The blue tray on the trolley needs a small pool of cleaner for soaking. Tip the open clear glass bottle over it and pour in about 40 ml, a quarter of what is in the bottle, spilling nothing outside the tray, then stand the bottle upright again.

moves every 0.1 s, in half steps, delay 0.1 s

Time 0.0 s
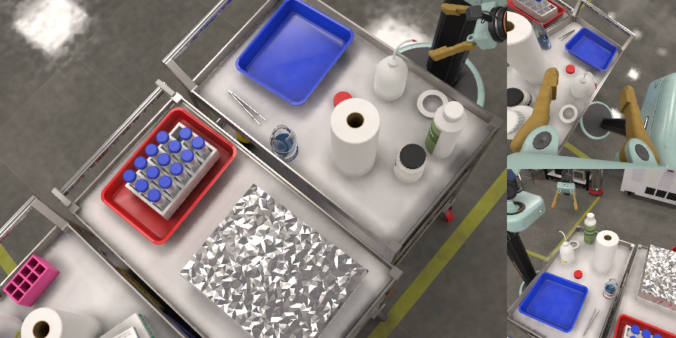C570 R559803423423558528532497595100e591739447

hold
R495502495498498498500
R489504486
R477508470493494495500
R465514450487488495500
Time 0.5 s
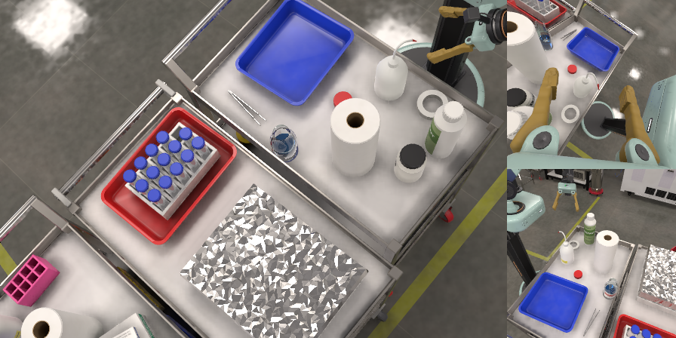C570 R557803421424559526531498595100e591739446

R451516435482484494500
R441516425482482492500
R433512418480478494500
R429506419481476496500
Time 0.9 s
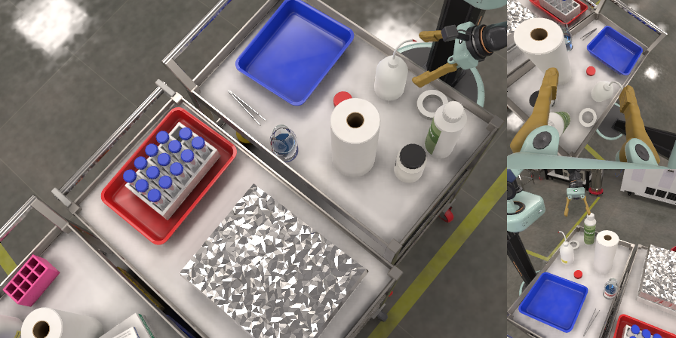C570 R546807407425565511521508598100e585740444

R426500422481474498500
R422496425482472500500
R421492429482470502500
R418486434482468504500
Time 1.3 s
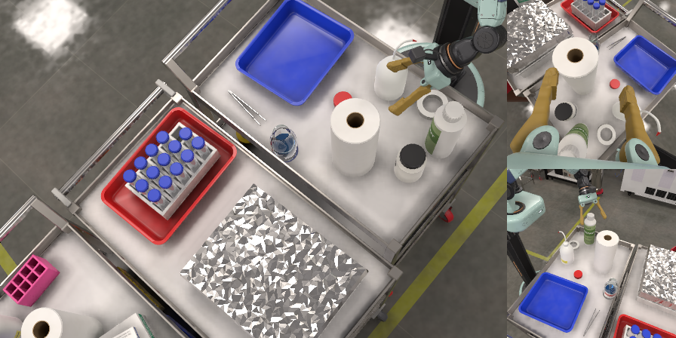C570 R530807391426567489503520598100e577742442

R415482439485466507500
R412478446488466509500
R412476454490466512500
R412474462493464514500
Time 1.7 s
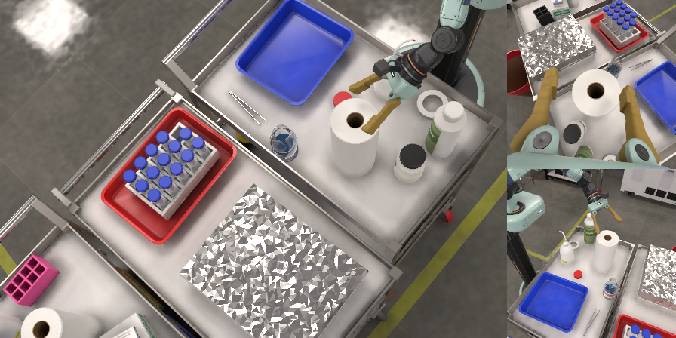C570 R511803379429561466480528594100e568744442

R416474473495464513500
R419476485499464515500
R423480496501466516500
R429482505503466516500
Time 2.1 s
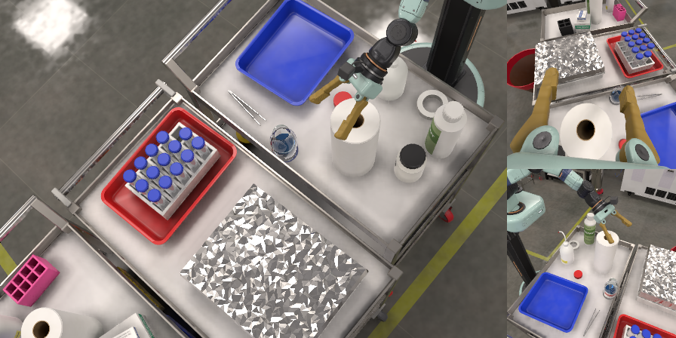C570 R496799375433555450457527586100e557745445

R436486514507466515500
R438490526509468514500
R443496537511468514500
R448504544513468513500
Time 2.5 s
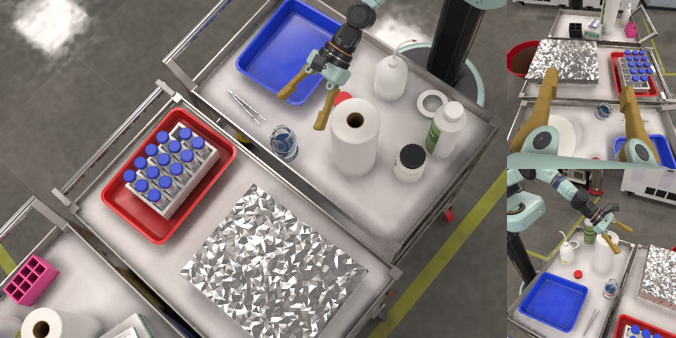C570 R480797379443551436432515572100e548747450

R458508550515472511500
R466510552516476509500
R477510544513482505500
R486508530509488502500
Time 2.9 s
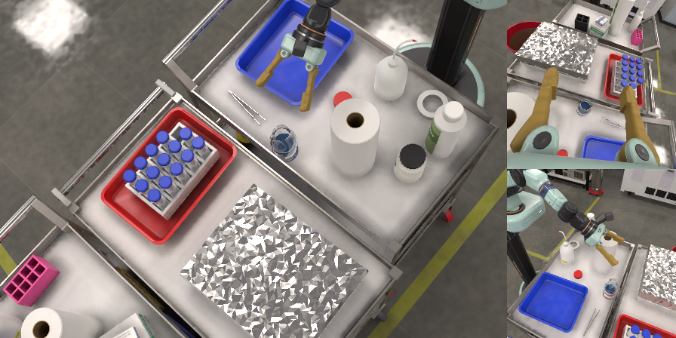C570 R472799389453555431418502558100e540749457

R493504516
R497502507
R500500502500500502500
R500500500
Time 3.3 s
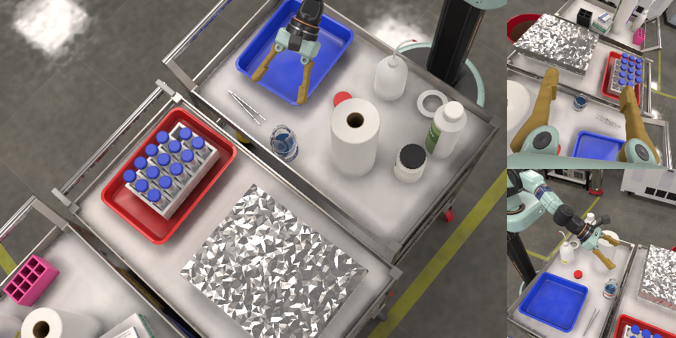C570 R471799393455556430416500555100e538750459

R500500500500500500500
hold
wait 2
R500502500
R500510500e500510500
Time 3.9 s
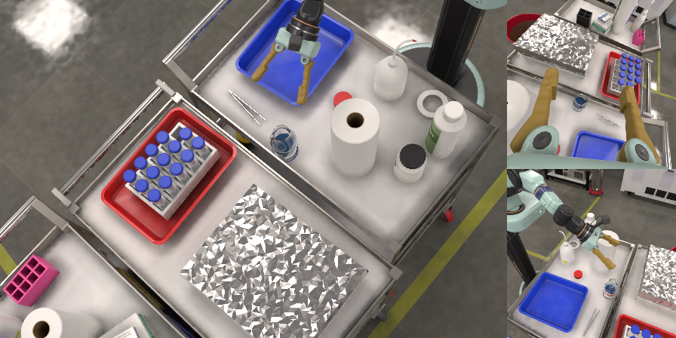C570 R471799393455556430416500554100e538750459

R500522500e500522500
R500532500e500534500
R500540500e500540500
R500548500e500544498
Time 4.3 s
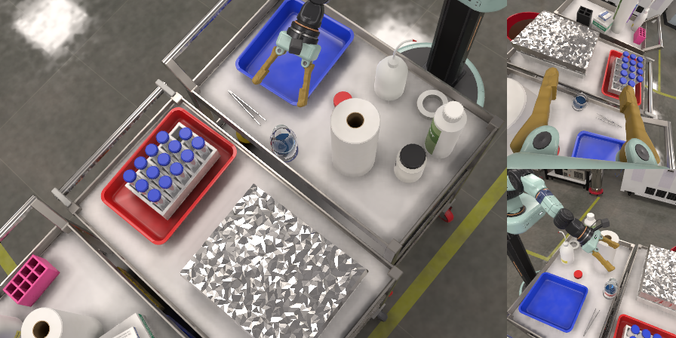C570 R471804392455556430416500554100e538754459

R500552500e498546498
R500550500e500544498
R500540500e500540500
R500538500e500540500
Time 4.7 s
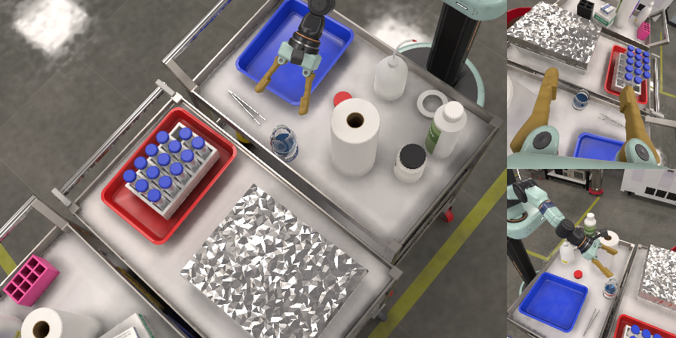C570 R471814392455556430416500554100e538764459

R500540502e500540500
R500540502e500540500
R500540500e500542500
R500544500e500544500
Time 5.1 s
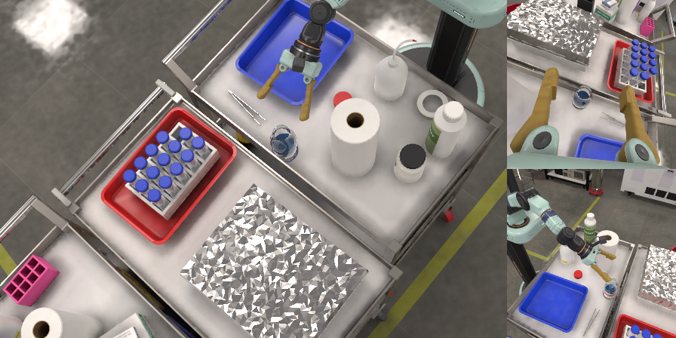C570 R471823392455556430416500554100e538773459

R500546500e500544500
R500540500e500542500
R500540500e500542500
R500540500e500542500
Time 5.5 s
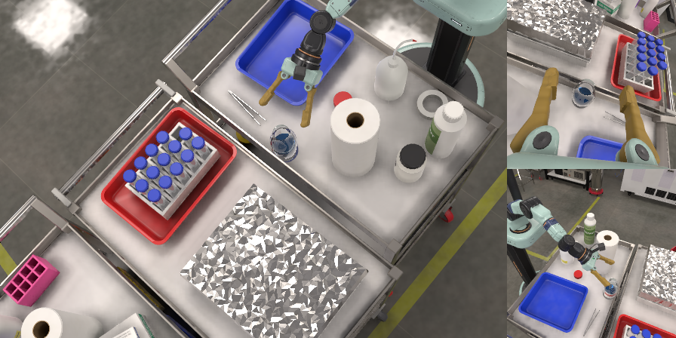C570 R471832392455556430416500554100e538782459

R500544500e500542500
R500542500e500540500
R500540500e500540500
R500540502e500540500
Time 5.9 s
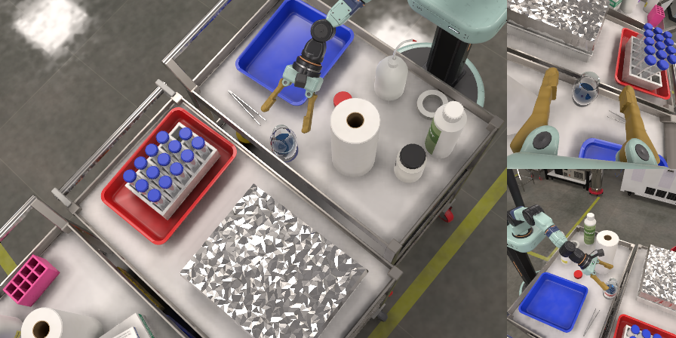C570 R471840392455556430416500554100e538791459

R500540502e500540500
R500538500e500540500
R500532500e502538500
R500522500e502530502
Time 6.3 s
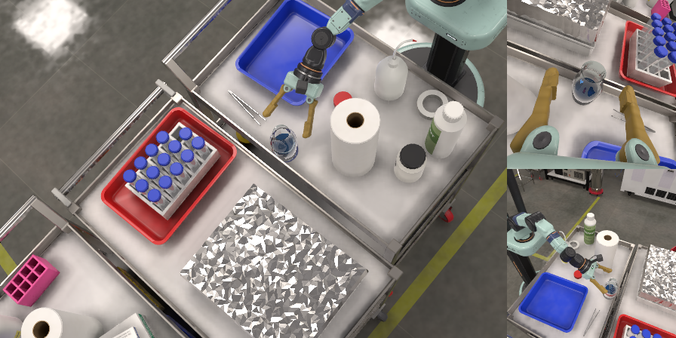C570 R471850392455556430416500554100e538799459

R500510500
hold
hold
hold
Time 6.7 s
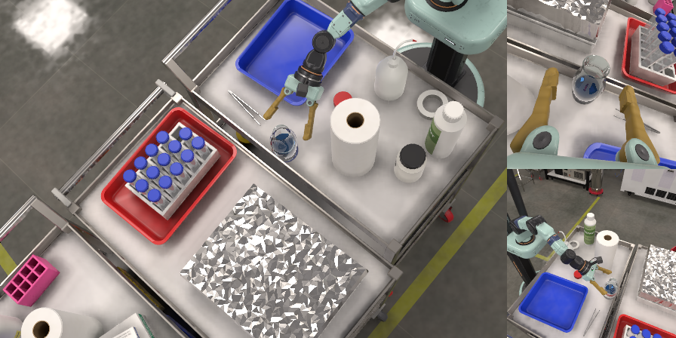C570 R471852392455556430416500554100e538803459

R497508497
R496516493500502500500
R493528487500504500500
R488538482500508500500
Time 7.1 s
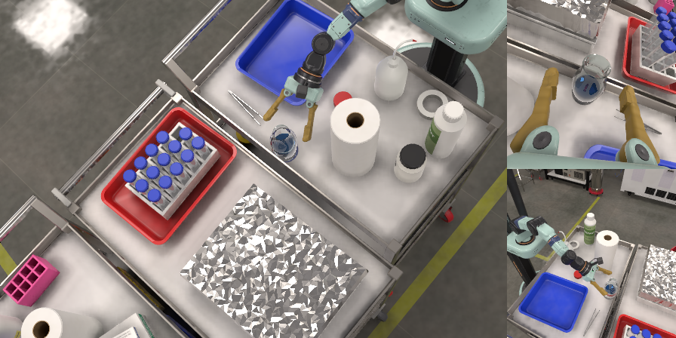C570 R470854392455556431416500555100e538805458

R487544480500508500500
R488542482
R489534486
R492526490
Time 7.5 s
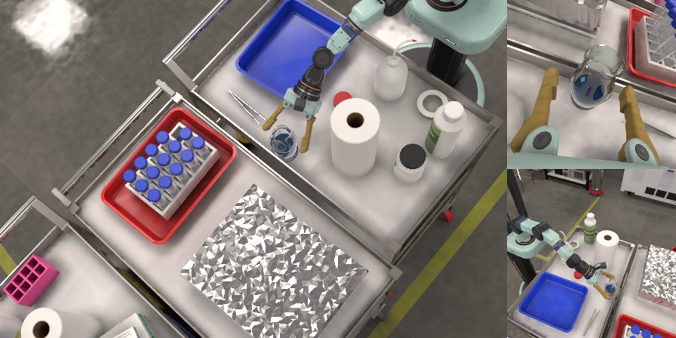C570 R468863388452556433419500558100e536813455

R494518493
R497510497
R500504498
hold
